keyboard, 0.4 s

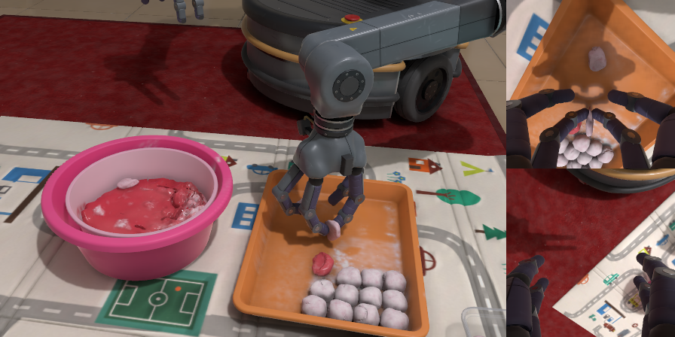R -185 313 1123, 0 100 0, 59 0 -80, 151, tips 22 -87 176, 22 87 176, -22 87 176, -22 -87 176. L 125 543 648, 0 100 1, 91 0 41, 47, tips 22 34 156, 22 -33 155, -22 -10 175, -22 11 176. Camera 593, 0 56 83, 100 -1 0

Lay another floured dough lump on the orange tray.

L> d1 f14
